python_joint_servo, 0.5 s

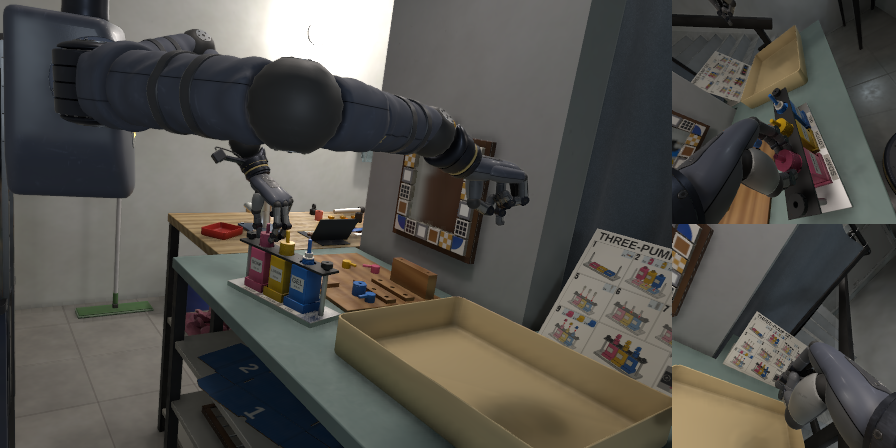R joints 93 62 -96 96 41 -41 60, 688 -331 297, 43 1 -90, 90 -1 43, 0, tips 21 44 80, 18 47 124, 6 44 75, -10 40 66, -22 39 60. L joints 117 42 -146 124 50 -16 49, 434 125 138, 0 0 -100, -55 84 0, 26, tips 15 -26 124, 24 -66 125, 6 -67 125, -10 -42 57, -22 -42 52. Torso joints 788. Base. Camera 58 -1026 456, 42 88 -22, 91 -40 12
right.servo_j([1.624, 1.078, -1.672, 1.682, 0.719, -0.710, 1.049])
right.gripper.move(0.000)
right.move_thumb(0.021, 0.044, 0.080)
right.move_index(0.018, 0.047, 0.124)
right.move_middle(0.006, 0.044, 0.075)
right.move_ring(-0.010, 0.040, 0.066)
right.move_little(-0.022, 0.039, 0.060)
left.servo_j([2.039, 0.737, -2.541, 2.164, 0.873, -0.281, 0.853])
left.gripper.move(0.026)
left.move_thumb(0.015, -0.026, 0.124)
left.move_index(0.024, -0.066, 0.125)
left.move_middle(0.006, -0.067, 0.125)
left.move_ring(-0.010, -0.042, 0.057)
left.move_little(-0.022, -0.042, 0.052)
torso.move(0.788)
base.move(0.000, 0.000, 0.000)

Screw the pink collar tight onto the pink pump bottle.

right.servo_j([1.622, 1.077, -1.672, 1.682, 0.715, -0.711, 1.052])
right.move_index(0.018, 0.048, 0.125)
right.move_little(-0.023, 0.038, 0.060)
left.servo_j([1.937, 0.813, -2.400, 2.194, 0.844, -0.455, 0.914])
left.gripper.move(0.029)
left.move_thumb(0.016, -0.024, 0.124)
left.move_index(0.024, -0.069, 0.125)
left.move_middle(0.006, -0.069, 0.125)
left.move_ring(-0.011, -0.042, 0.057)
left.move_little(-0.022, -0.041, 0.052)
torso.move(0.789)
